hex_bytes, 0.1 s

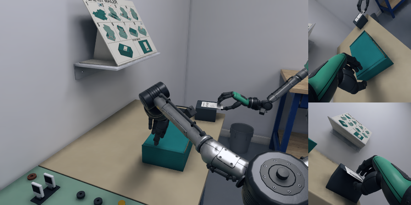R 371 441 1087, -80 55 24, -53 -83 15, 25, tips 15 27 125, 21 67 126, 4 67 125, -13 68 121, -27 70 109. L 18 380 637, -15 99 8, -31 2 -95, 33, tips 15 -23 124, 21 -71 125, 4 -72 125, -13 -72 122, -27 -74 109. Base. Camera 521, 0 37 93, 100 -1 0

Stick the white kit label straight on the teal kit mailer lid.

800800800800800800D568008288008007DA8008007E08008007E08008007E7800800800800800800800A64800800800800800800800800800800800800800800800800800800
